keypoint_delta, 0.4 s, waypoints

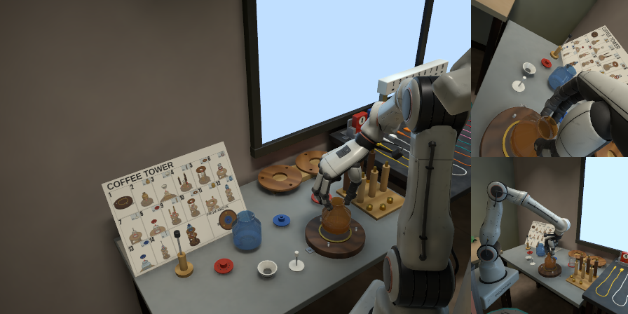R 259 788 1000, 0 100 0, -99 0 -15, 36, tips 21 37 177, 34 95 178, 9 94 178, -15 61 79, -31 60 72. Base. Camera 935, -4 52 85, 100 7 0

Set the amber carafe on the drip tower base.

R499509501486501496513501500t500514497i499494499m500492498r500500500l501499501 B499500500
